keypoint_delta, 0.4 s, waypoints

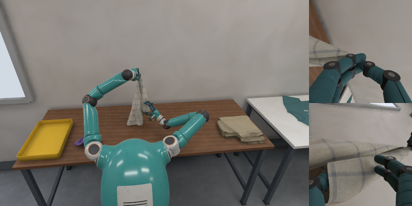R -77 858 1371, -74 -41 54, 32 -91 -25, 52, tips 0 -36 146, 12 33 147, -12 34 147. L -122 602 1410, 23 37 90, 9 -93 35, 0, tips 0 1 143, 12 2 144, -12 0 145. Base. Camera 1877, 0 52 85, 100 0 0

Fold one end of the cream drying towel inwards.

R498507501505485496495514503t500508500i500491500m500491500 L500500500t500479485i500514491m500517490 B500500500
